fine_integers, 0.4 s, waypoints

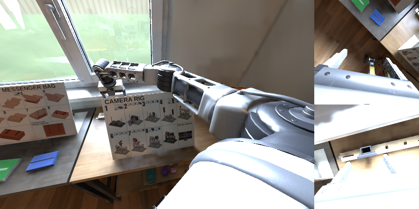R 630 -186 162, 23 -13 -97, -50 -86 0, 94. L 391 281 337, 15 0 -99, 0 -100 0, 110. Base. Head -40 41. Camera 105 -54 540, 58 -48 -66, -64 -76 0
63046,-18556,16240,29480,-7950,3885,9408,39123,28099,33689,31305,-22,2333,11000,0,0,0,-7000,7196

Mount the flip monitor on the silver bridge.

64167,-19164,9955,29470,-7803,3876,9408,39126,28095,33687,31297,-19,2329,11000,0,3,1,-6995,7197
